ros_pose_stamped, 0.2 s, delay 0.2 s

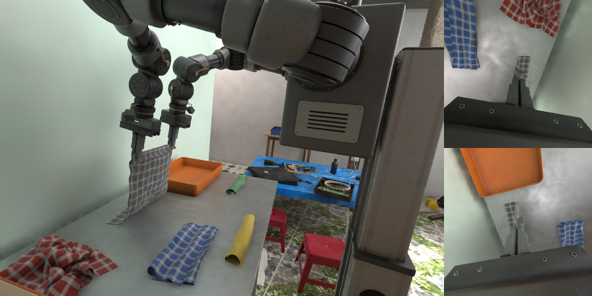R 600 -75 255, 15 2 -99, -98 -14 -15, 2. L 567 145 255, 16 2 -99, 98 13 16, 2. Base. Camera 34 686 452, 40 -89 -21, -90 -43 8
right_pose: {position: {x: 0.6003, y: -0.0751, z: 0.2549}, orientation: {x: -0.753, y: 0.654, z: -0.049, w: 0.058}}
right_gripper: {position: 0.0025}
left_pose: {position: {x: 0.5675, y: 0.1454, z: 0.2549}, orientation: {x: 0.655, y: 0.751, z: 0.059, w: 0.053}}
left_gripper: {position: 0.0024}
base: {forward: 0.0000, left: 0.0000, turn_left: 0.000}

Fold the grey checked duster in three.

right_pose: {position: {x: 0.5710, y: -0.0789, z: 0.2362}, orientation: {x: -0.754, y: 0.655, z: -0.042, w: 0.044}}
right_gripper: {position: 0.0000}
left_pose: {position: {x: 0.5389, y: 0.1414, z: 0.2367}, orientation: {x: 0.655, y: 0.753, z: 0.046, w: 0.042}}
left_gripper: {position: 0.0000}
base: {forward: -0.0001, left: 0.0000, turn_left: 0.000}
